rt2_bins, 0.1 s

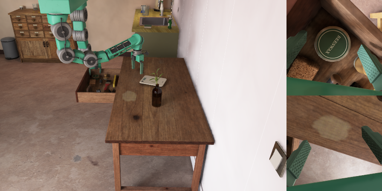R 476 0 965, 0 2 -100, 58 -81 -2, 104. L -8 698 614, -15 31 -94, 90 43 0, 104. Base. Camera 524 -1804 1753, 0 87 -49, 100 1 1

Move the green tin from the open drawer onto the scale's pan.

0 128 128 128 128 128 128 0 128 128 120 128 128 128 0 128 128 128
